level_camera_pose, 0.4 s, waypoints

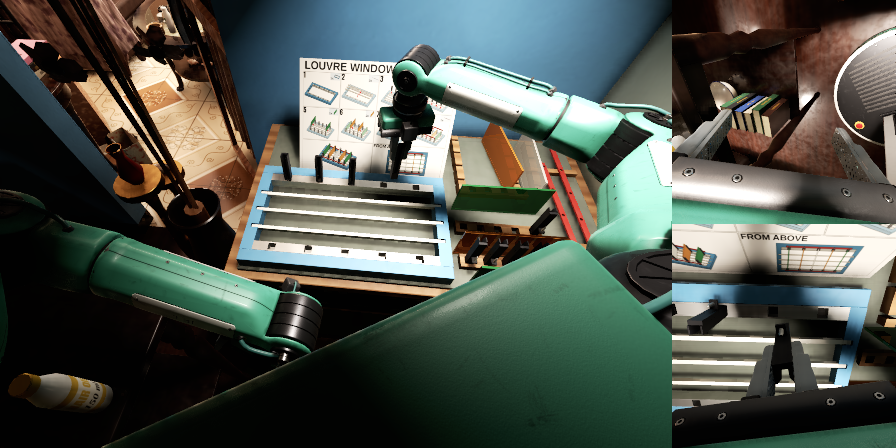R 151 538 571, 0 100 0, 99 0 11, 17. L -159 622 124, -48 87 -3, 82 44 -36, 110. Base. Head -24 56. Camera 712, 0 83 56, 100 0 0
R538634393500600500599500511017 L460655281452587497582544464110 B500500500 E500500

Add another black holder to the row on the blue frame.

R533640396500600501600500490000
